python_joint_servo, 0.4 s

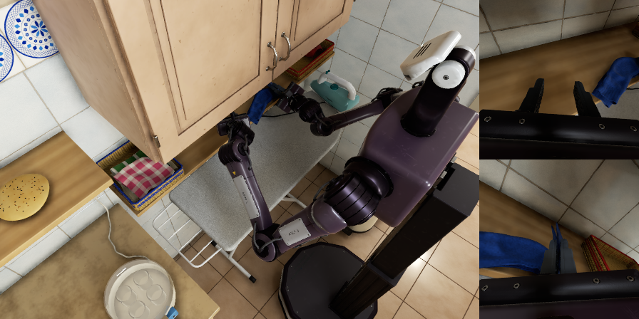R joints 30 35 -69 106 69 -46 -22, 610 -173 1200, 97 -21 -15, -7 -77 63, 3. L joints 22 25 -14 109 -50 -43 -125, 618 95 1229, 75 -43 -50, -50 -87 0, 44. Torso joints 943. Base. Camera -4 674 2140, 41 -42 -81, -73 -68 -2
right.servo_j([0.532, 0.610, -1.208, 1.850, 1.201, -0.806, -0.379])
right.gripper.move(0.003)
left.servo_j([0.390, 0.429, -0.247, 1.907, -0.877, -0.758, -2.182])
left.gripper.move(0.044)
torso.move(0.943)
base.move(0.000, 0.000, 0.000)

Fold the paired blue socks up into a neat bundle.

right.servo_j([0.602, 0.593, -1.266, 1.824, 1.193, -0.882, -0.581])
right.gripper.move(0.000)
left.servo_j([0.391, 0.429, -0.246, 1.907, -0.879, -0.758, -2.181])
